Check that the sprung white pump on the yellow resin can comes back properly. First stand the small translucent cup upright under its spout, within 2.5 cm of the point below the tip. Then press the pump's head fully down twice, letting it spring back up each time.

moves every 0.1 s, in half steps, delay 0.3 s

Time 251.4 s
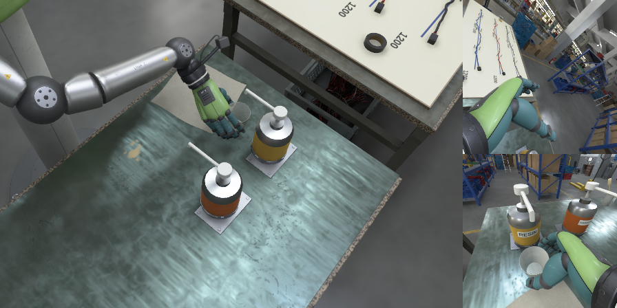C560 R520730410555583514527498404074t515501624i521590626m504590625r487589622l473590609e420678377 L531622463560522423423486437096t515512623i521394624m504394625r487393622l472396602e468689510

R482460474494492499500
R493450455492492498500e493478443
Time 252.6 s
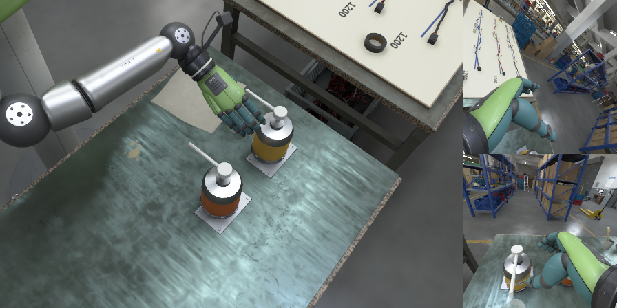C560 R526695391556583507544478413073t515502624i521590626m504590625r487591622l472593608e422661355 L531622463560522423424486437096t515512623i521394624m504394625r487393622l472396602e467689510

R534514510495494497500
R515514506497496498500
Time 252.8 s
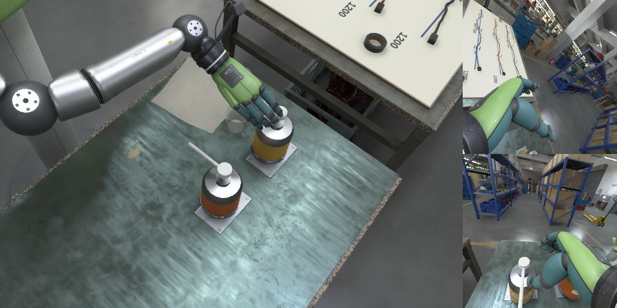C560 R536687391556582506548473417073t515502624i521590626m504590625r487591622l472593608e426655359 L531622463560522423424486437096t515512623i521394624m504394625r487393622l472396602e468689510

hold
hold
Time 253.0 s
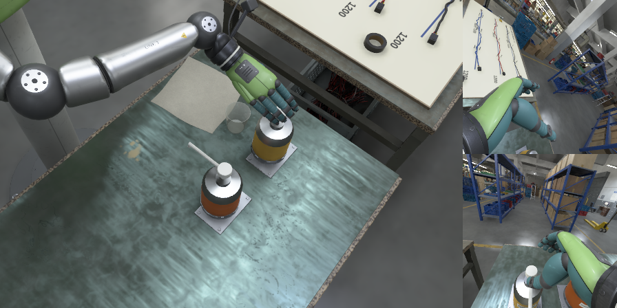C560 R542686393557582505551469419073t515502624i521590626m504590625r487591622l472593608e430651364 L531622463560522423424486437096t515512623i521394624m504394625r487393622l472396602e468689510

hold
hold
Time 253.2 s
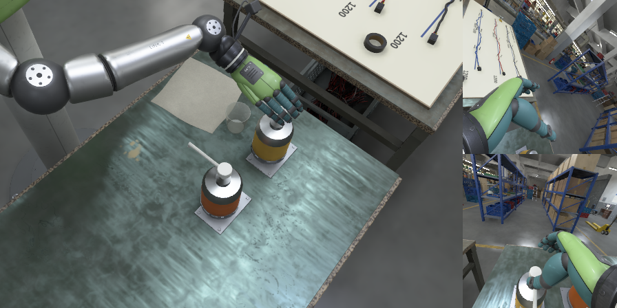C560 R544688393557582505552468420073t515502624i521590626m504590625r487591622l472593608e430651366 L531622463560522423424486437096t515512623i521394624m504394625r487393622l472396602e468689510

Rt501501500i500502499
Rt521509501i501513497m500507501r500502500
Rt547537493i502528491m500521501r499514499l499504498
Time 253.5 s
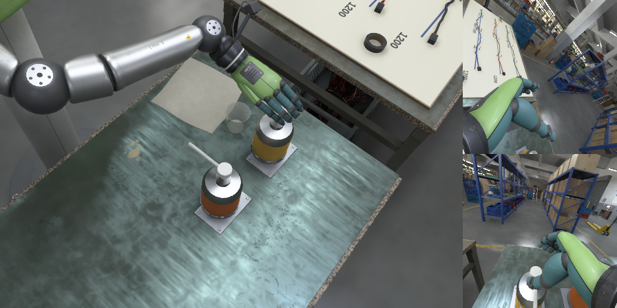C560 R544688394557582504552468421073t515502624i521590626m504590625r487591622l472593608e430651366 L531622463560522423423486437096t515512623i521394624m504394625r487393622l472396602e468689510

Rt555562475i504540481m500541493r498529494l496510495
Rt533578458i504537478m501553477r496545481l491521487
Rt494571455i503525481m501535482r496538478l490525481
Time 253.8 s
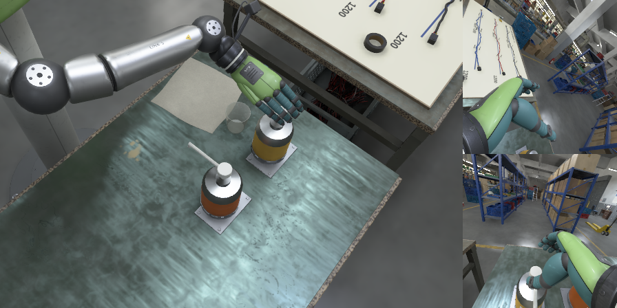C560 R544688394557582504552468421073t516503624i521591625m504590625r487591622l472593608e430651366 L531622463560522423423486437096t515512623i521394624m504394625r487393622l472396602e468689510

Rt480545470l493517485
Rt487517489i500502498m500506494r499504497
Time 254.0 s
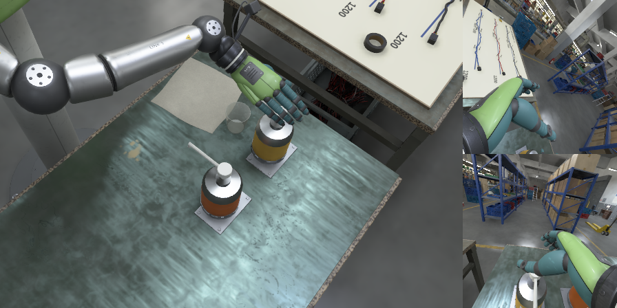C560 R544688394557582504552468421067t561533619i523617617m504613626r486605621l471597606e430652366 L531622463560522423423486437096t515512623i521394624m504394625r487393622l472396602e467689510

Rt498498502i496485513m499491506r500494505l498503496
Rt497483512i491455528m499449519r502464519l500490507
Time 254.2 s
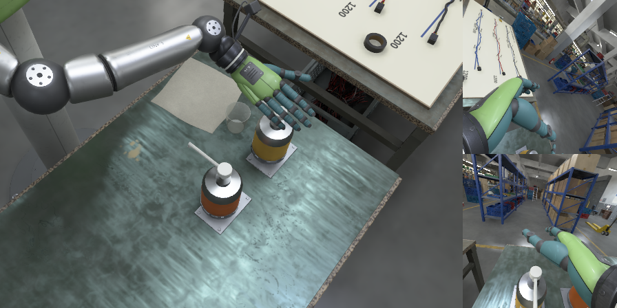C560 R544688394557582504552468421043t574584587i526638602m504646610r484635607l464613596e430652366 L531622463560522423423486437096t515512623i521394624m504394625r487393622l472396602e467689510

Rt487469513i491424525m500406499r505419507l506454516
Rt474459505i496425512m502412464r506411471l515424495
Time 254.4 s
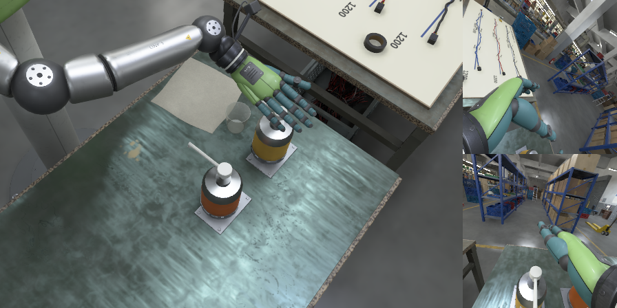C560 R544688394557582504552468421028t559602575i526642599m505648607r483642600l461620588e430652366 L531622463560522423423486437096t515512623i521394624m504394625r487393622l472396602e467689510

Rt468459494i499452500m503448450r505438448l515433467
Ri500484497l518467461
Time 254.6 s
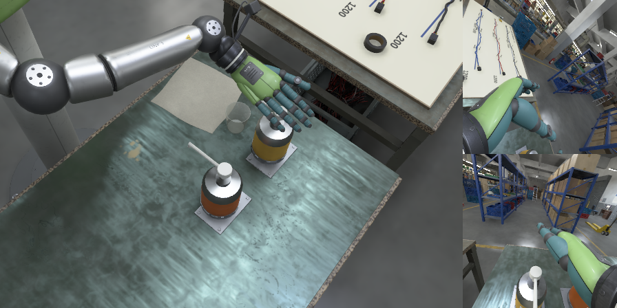C560 R544688394557582504552468421018t558596581i522626613m504633617r483631610l461619589e430652366 L531622463560522423423486437096t515512623i521394624m504394625r487393622l472396602e467689510

Rt487484495i500496499
Ri500499500m500499497r500500497l501499492
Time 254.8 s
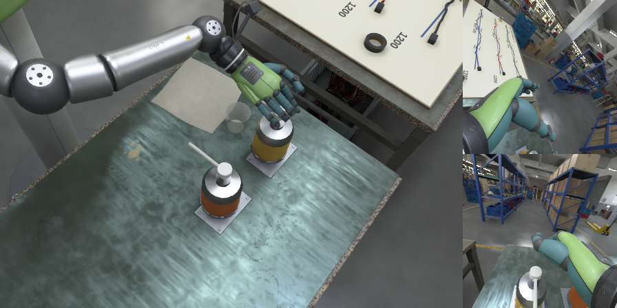C560 R544688394557582504552468421000t545574589i516569629m504559608r487562610l460572603e430652366 L531622463560522423423486437096t515512623i521394624m504394625r487393622l472396602e467689510

R500504500i500497499r500500498l501500495
R497516501t498499499l500500496
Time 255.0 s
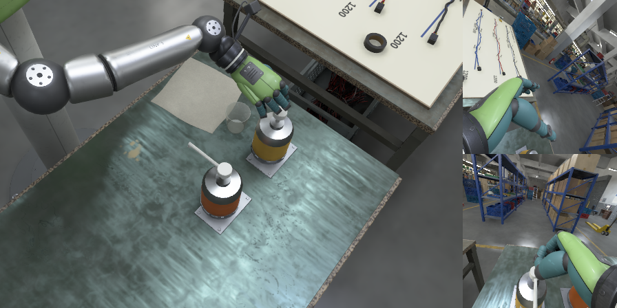C560 R544688394557582504552468421000t531555585i517550625m506545581r489541577l476541576e430652366 L531622463560522423423486437096t515512623i521394624m504394625r487393622l472396602e467689510

R496528503i500499500
R497536501
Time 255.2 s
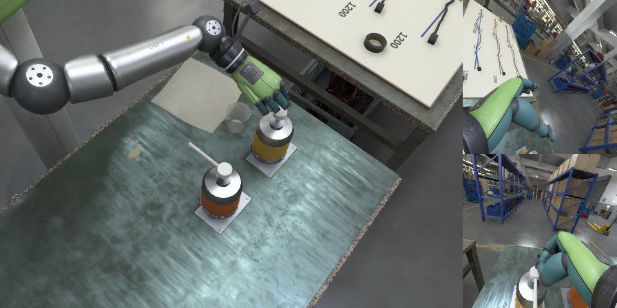C560 R544688394557582504552468421000t523545581i517550625m506544575r490540568l478539564e430652366 L531622463560522423423486437096t515512623i521394624m504394625r487393622l472396602e467689510

R497538501
R497542501
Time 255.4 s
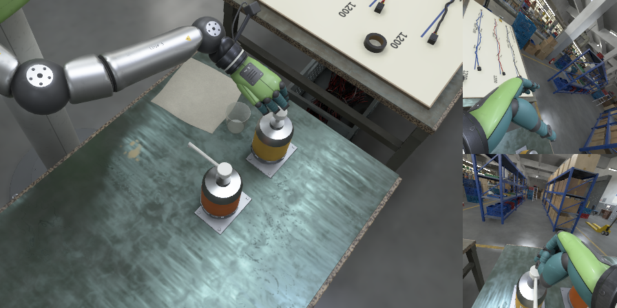C560 R544689394557582504552468421000t522545581i517548625m506544575r490540567l478539560e430652366 L531622463560522423423486437096t515512623i521394624m504394625r487393622l472396602e467689510

R499542502
R500542500e500512512
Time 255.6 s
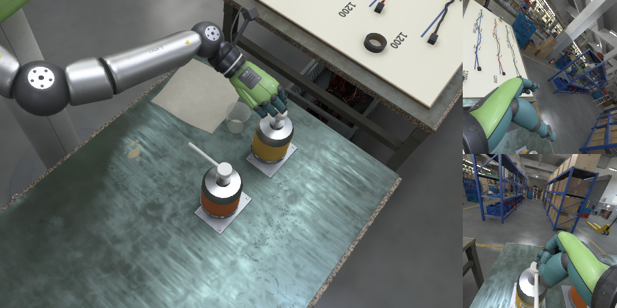C560 R543693394557582504552468421000t521544580i517548625m506544575r490540566l478539560e430654367 L531622463560522423423486437096t515512623i521394624m504394625r487393622l472396602e468689510

R500538500
R500534500i500501500
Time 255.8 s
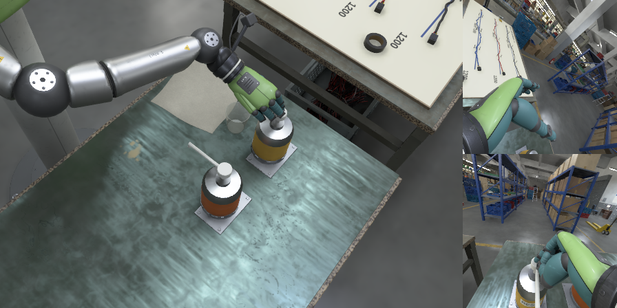C560 R543696394558582504552468421000t521544580i517547624m506544575r490540566l478539560e429657367 L531622463560522423423486437096t515512623i521394624m504394625r487393622l472396602e467689510

Ri500502501
R501534498i500501500
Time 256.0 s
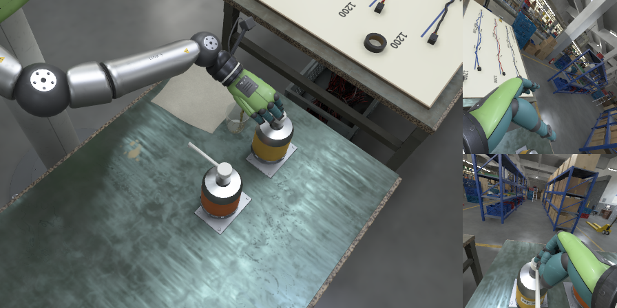C560 R543699394559581504551467421000t521544580i517547624m506544575r490540566l478539560e429657368 L530622463560522423423486437096t515512623i521394624m504394625r487393622l472396602e468689510

hold
hold
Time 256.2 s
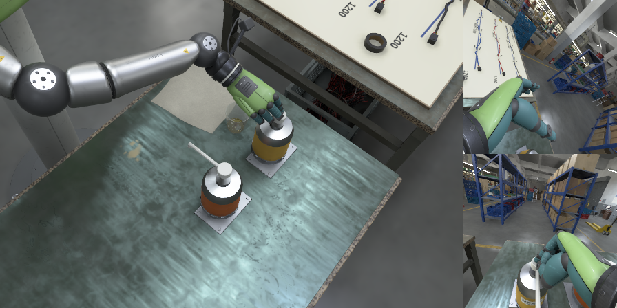C560 R543699394559581504551466421000t521544580i517548624m506544575r490540566l478539560e429657368 L530621463560522423423486437096t515512623i521394624m504394625r487393622l472396602e468689510

Ri499501500
hold
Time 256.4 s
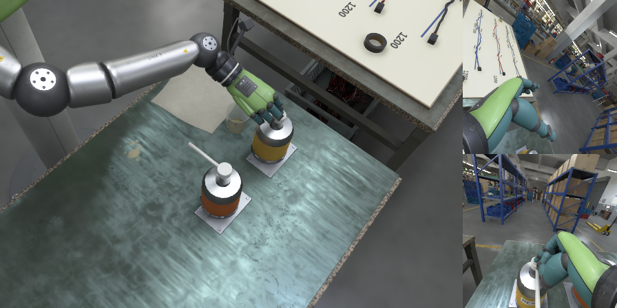C560 R543699394559581504551466421000t521544580i518548624m506544575r490540566l478539560e429657368 L530621463560522423423486437096t515512623i521394624m504394625r487393622l472396602e467689510

hold
hold
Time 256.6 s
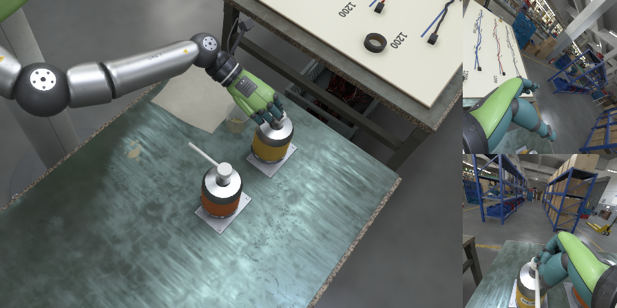C560 R543699394559581504551466421000t521544580i518547624m506544575r490540566l478539560e429657368 L530621463560522423423486437096t515512623i521394624m504394625r487393622l472396602e468689510

R500512500
R501492498
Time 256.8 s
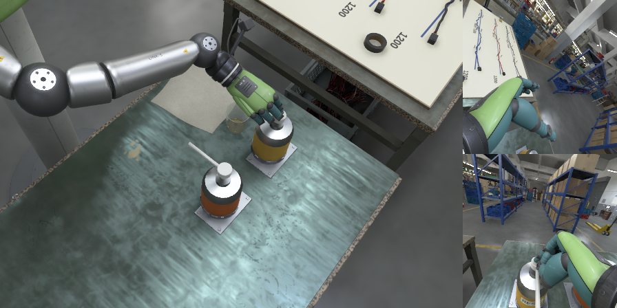C560 R543699394559580504551466421000t521544580i518547624m506544575r490540566l478539560e429657368 L530621463560522423423486437096t515512623i521394624m504394625r487393622l472396602e467689510

R501480498i499502500
R500478500
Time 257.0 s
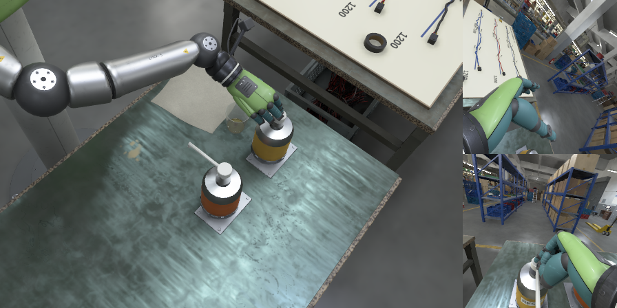C560 R543699394559580504551466421000t521544580i517547624m506544575r490540566l478539560e429657368 L530621463560522423423486437096t515512623i521394624m504394625r487393622l472396602e467689510

R500484500
Ri499502501
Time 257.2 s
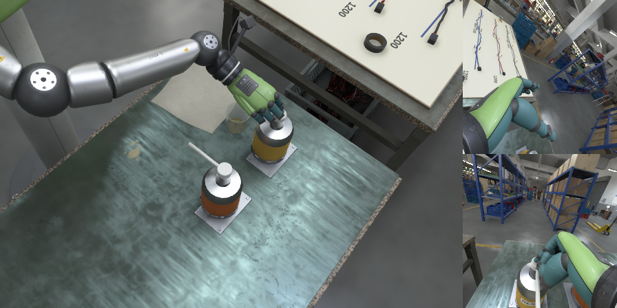C560 R543698394558581504552467421000t521544580i517547624m506544575r490540566l478539560e429656367 L531622463560522423424486437096t515512623i521394624m504394625r487393622l472396602e467689510

Ri500501500
Ri500502501
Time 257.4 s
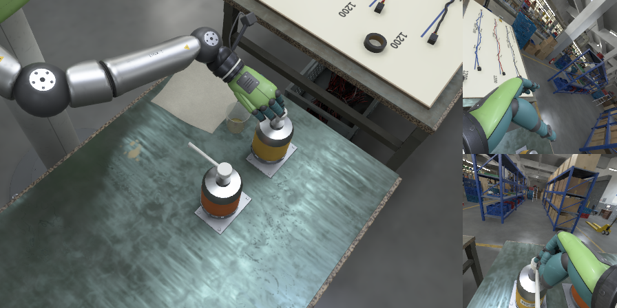C560 R543695394558582504552468421000t521544580i517547624m506544575r490540566l478539560e429656367 L531622463560522423423486437096t515512623i521394624m504394625r487393622l472396602e467689510

R500500500i500501500
R500510500i500499500
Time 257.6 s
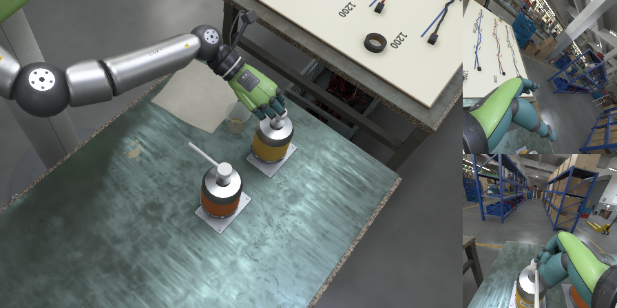C560 R543694394557582504552468421000t521544580i517547624m506544575r490540566l478539560e429655367 L531622463560522423423486437096t515512623i521394624m504394625r487393622l472396602e467689510

R500522500i500499500
R500532500e500508509
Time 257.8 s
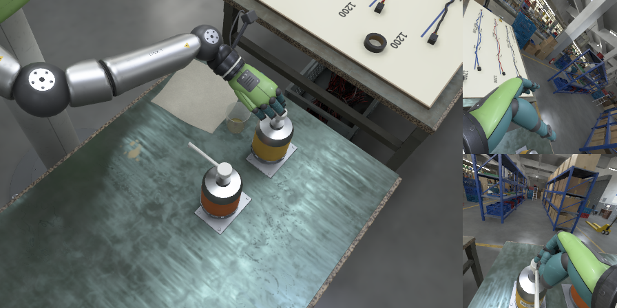C560 R543694394557582504552468421000t521544580i517547624m506544575r490540566l478539560e429655367 L531622463560522423423486437096t515512623i521394624m504394625r487393622l472396602e468689510

R500536500
R500538500
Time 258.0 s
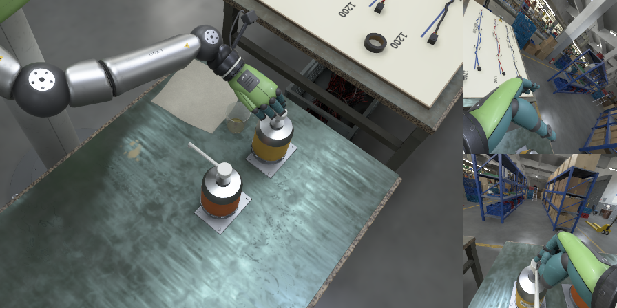C560 R543695394558582504552468421000t521544580i517548624m506544575r490540566l478539560e429656367 L531622463560522423423486437096t515512623i521394624m504394625r487393622l472396602e468689510

R500538500
R500534500
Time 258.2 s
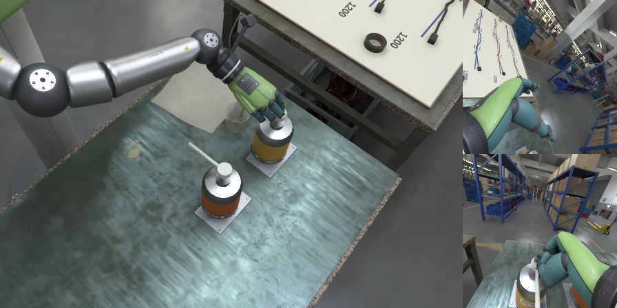C560 R543697394558581504552467421000t521544580i517548625m506544575r490540566l478539560e429656367 L531622463560522423423486437096t515512623i521394624m504394625r487393622l472396602e468689510

hold
Ri499500500
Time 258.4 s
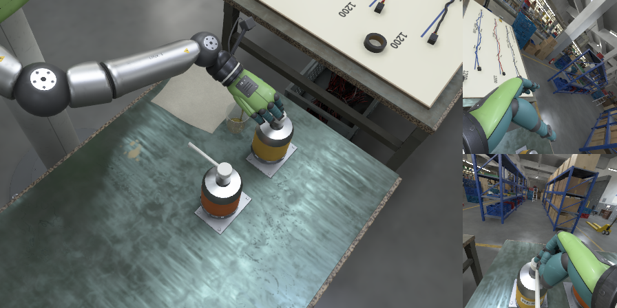C560 R543699394559581504551467421000t521544580i517547624m506544575r490540566l478539560e429657368 L531622463560522423423486437096t515512623i521394624m504394625r487393622l472396602e468689510

hold
hold
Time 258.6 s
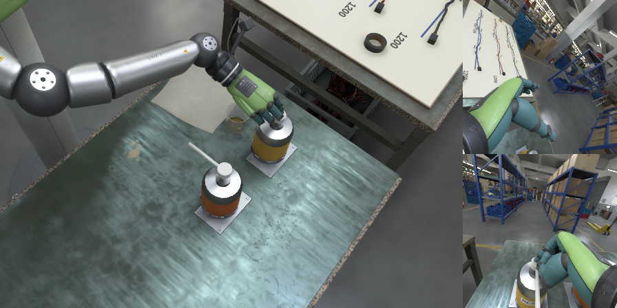C560 R543699394559581504551466421000t521544580i517548625m506544575r490540566l478539560e429657368 L530621463560522423423486437096t515512623i521394624m504394625r487393622l472396602e468689510

hold
hold
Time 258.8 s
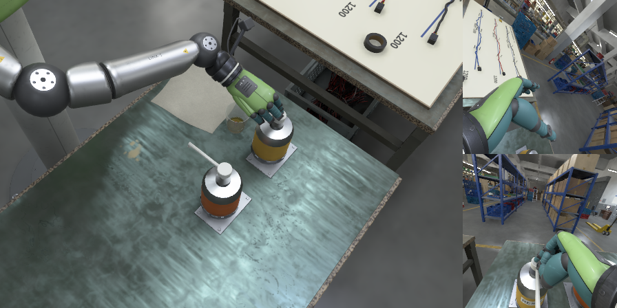C560 R543699394559581504551466421000t521544580i517548625m506544575r490540566l478539560e429657368 L530621463560522423423486437096t515512623i521394624m504394625r487393622l472396602e467689510

hold
Ri500499500
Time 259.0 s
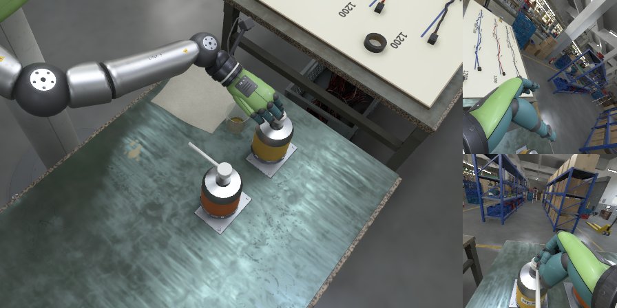C560 R543699394559581504551466421000t521544580i517548625m506544575r490540566l478539560e429657368 L530621463560522423423486437096t515512623i521394624m504394625r487393622l472396602e467689510

hold
hold
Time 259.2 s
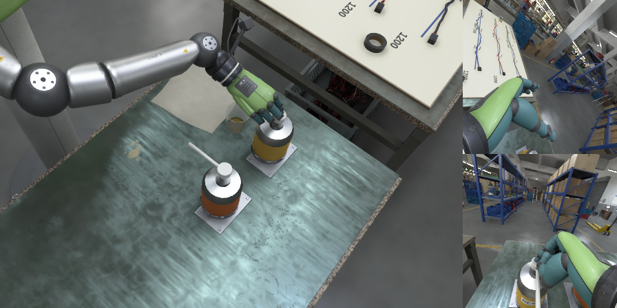C560 R543699394559581504551466421000t521544580i517548625m506544575r490540566l478539560e429657368 L530621463560522423423486437096t515512623i521394624m504394625r487393622l472396602e467689510

R501514498
R501494498
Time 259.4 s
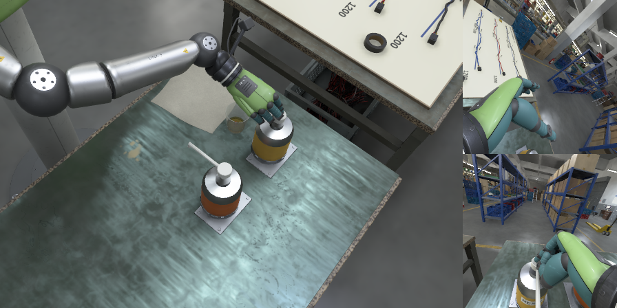C560 R543699394559581504551466421000t521544580i517548625m506544575r490540566l478539560e429657368 L530621463560522423423486437096t515512623i521394624m504394625r487393622l472396602e467689510

R504476497i500498499
R501464498e505478491
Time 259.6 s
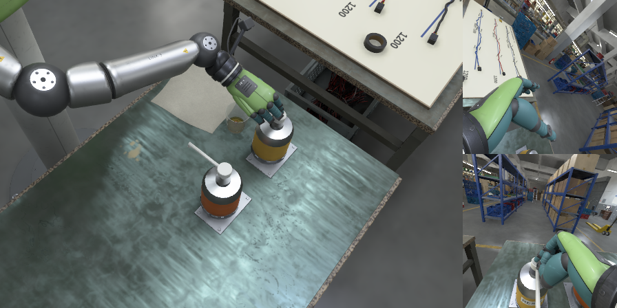C560 R543699394559581504551466421000t521544580i517548625m506544575r490540566l478539560e429657368 L530621463560522423423486437096t515512623i521394624m504394625r487393622l472396602e468689510

R493442501i500498499e503470479
R479424500e498466467
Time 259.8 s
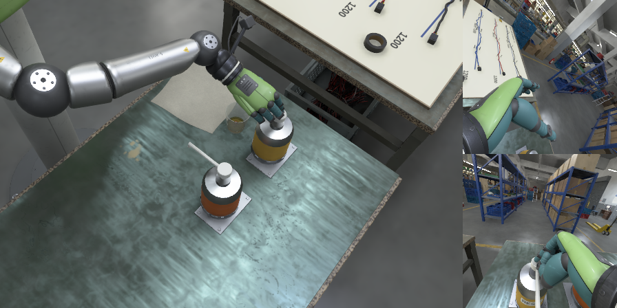C560 R543697394558581504552467421000t521544580i517548625m506544575r490540566l478539560e429657367 L531622463560522423424486437096t515512623i521394624m504394625r487393622l472396602e467689510

R457420499i500501501e489470450
R436426499e480476441
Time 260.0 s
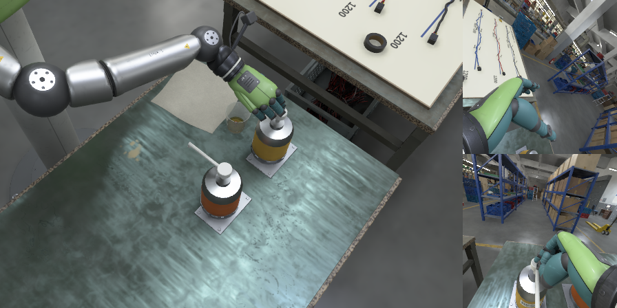C560 R543694394558582504552468421000t521544580i517547624m506544575r490540566l478539560e430655366 L531622463560522423423486437096t515512623i521394624m504394625r487393622l472396602e468689510

R422438500e474482440
R419452501e473488446
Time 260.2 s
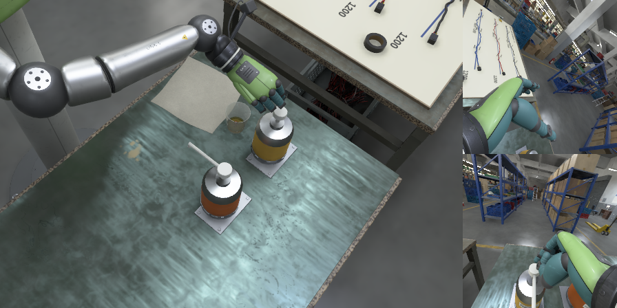C560 R542688394558582504552468421000t521544580i517546624m506544575r490540566l478539560e429651363 L531622463560522423423486437096t515512623i521394624m504394625r487393622l472396602e467689510

R431464501e478492458
R448474499e483494472
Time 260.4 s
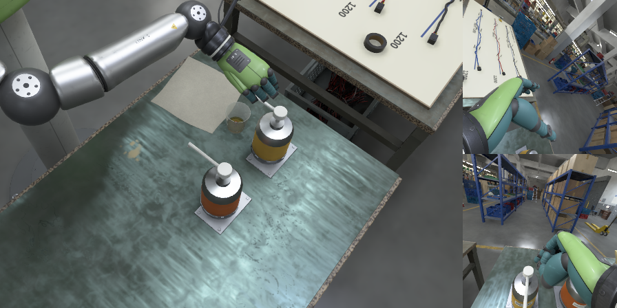C560 R534678394558582504552467421000t521544580i517548624m506544575r490540566l478539560e427648356 L531622463559522423423486437096t515512623i521394624m504394625r487393622l472396602e467689510

R473486499e492496486
R491496500
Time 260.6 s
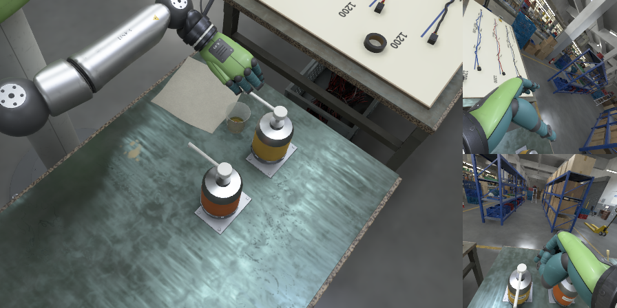C560 R525672394558581504552467421000t521544580i517548625m506544575r490540566l478539560e424647350 L531622463559522423423486437096t515512623i521394624m504394625r487393622l472396602e467689510

hold
hold
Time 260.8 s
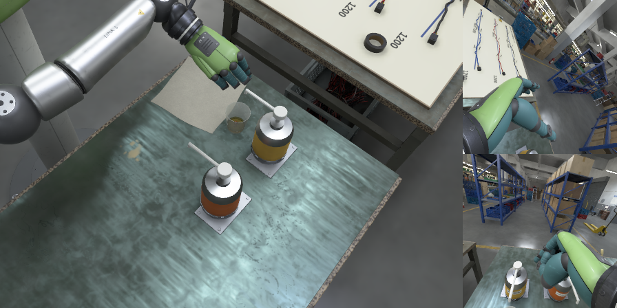C560 R519669394558581504552467421000t521544580i517548625m506544575r490540566l478539560e422646347 L531622463559522423423486437096t515512623i521394624m504394625r487393622l472396602e467689510

Ri500501500
Rt500500508i499509503m500500504
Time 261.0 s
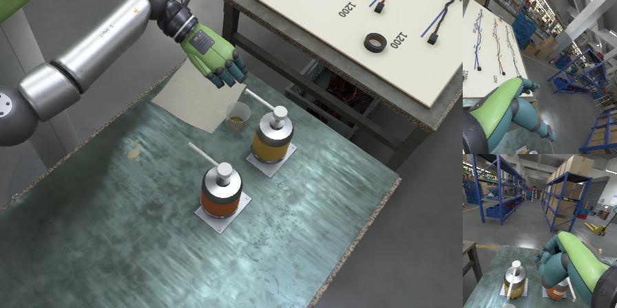C560 R518668394558582504552467421000t521544580i517548624m506544575r490540566l478539560e422646346 L531622463559522423423486437096t515512623i521394624m504394625r487393622l472396602e467689510

Rt498492529i499528505m499501520r500499513l501498505
Rt496468542i501542503m498522541r499508537l500500526
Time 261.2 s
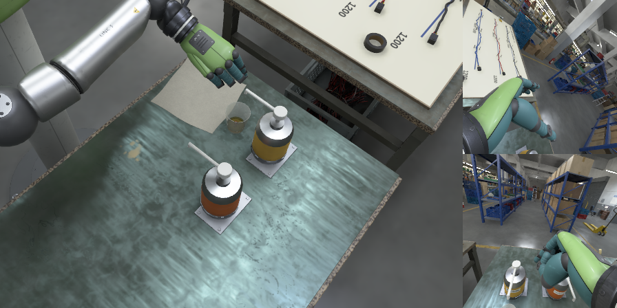C560 R518668394558582504552468421000t521544580i517548624m506544575r490540566l478539560e422646346 L531622463560522423423486437096t515512623i521394624m504394625r487393622l472396602e467689510

Rt495449534i503547497m498555544r498544553l497525546
Rt497454516i502530496m499553529r498561542l493560539
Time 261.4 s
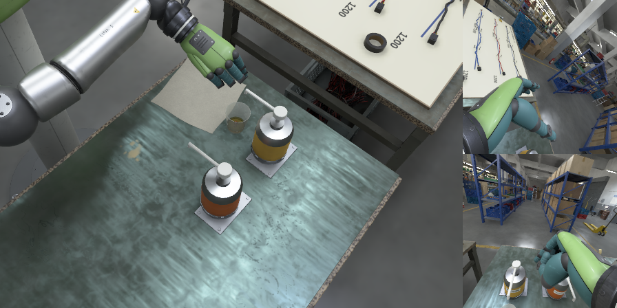C560 R518668394558582504552468421000t521544582i517550625m506544576r490540566l478539560e422646346 L531622463560522423423486437096t515512623i521394624m504394625r487393622l472396602e467689510

Rt498471501i503517496m500537509r499552518l494563516
Rt499488497m500518500r500527501l498538497
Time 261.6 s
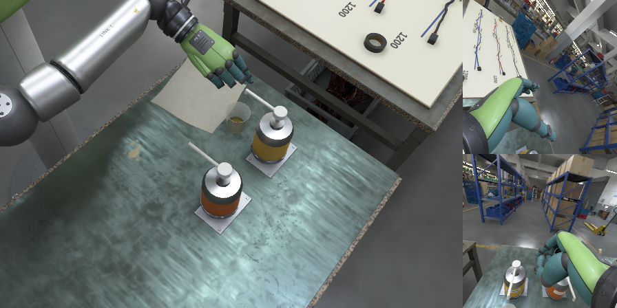C560 R518668394558582504552468421008t519537608i517573629m505546597r490538582l479536568e422646346 L531622463560522423423486437096t515512623i521394624m504394625r487393622l472396602e468689510

Rr500513498l500515493
Rl500507497
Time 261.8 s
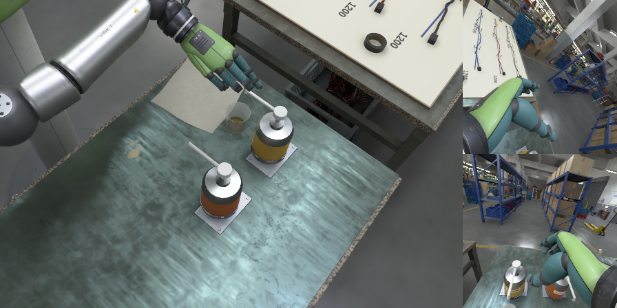C560 R518668394558582504552468421079t516499626i519599626m504588625r488576622l475561607e422646346 L531622463560522423423486437096t515512623i521394624m504394625r487393622l472396602e468689510

Rm500502500
Rl499504498
